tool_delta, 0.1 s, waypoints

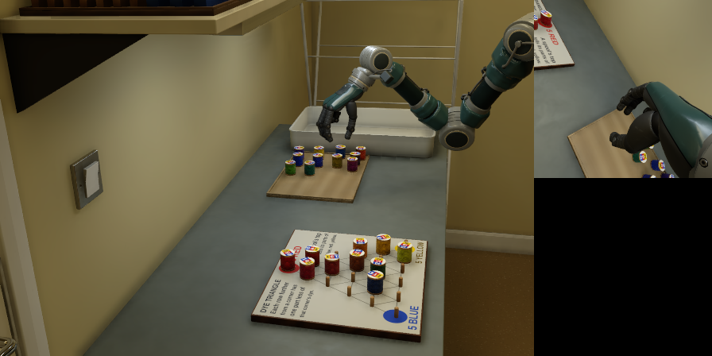R 172 524 1626, -5 100 -2, -95 -5 -32, 39, tips 15 20 125, 24 73 125, 6 74 125, -10 40 66, -22 40 59. Base. Camera 708, -1 37 93, 100 4 0

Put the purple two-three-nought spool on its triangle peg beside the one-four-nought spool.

R453465520501499506499t500500500i500500500m500500500r500500500l500500500 B500500500
